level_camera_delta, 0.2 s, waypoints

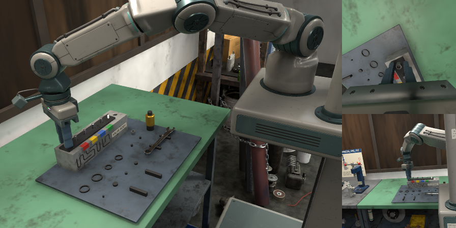R -284 458 696, 1 100 0, -67 0 74, 22. Base. Camera 556, 0 47 88, 100 0 0

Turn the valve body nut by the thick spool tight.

R500500500499443500500
